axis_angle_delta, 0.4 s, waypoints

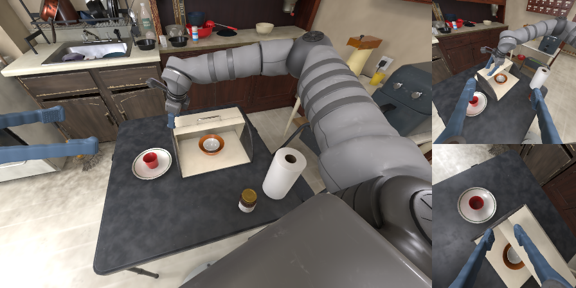R 649 -146 986, 41 10 -90, 73 -63 27, 45. L 432 90 1210, 37 -81 -45, -92 -39 -5, 124. Camera 89 -38 1426, 59 -33 -74, -49 -87 0

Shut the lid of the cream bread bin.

right position: -0.8 -11.1 0.6; rotation: -0.38 0.09 0.92 19.1; gripper: 3.3
left position: 0.0 0.0 0.0; rotation: 0.93 0.13 0.33 0.1
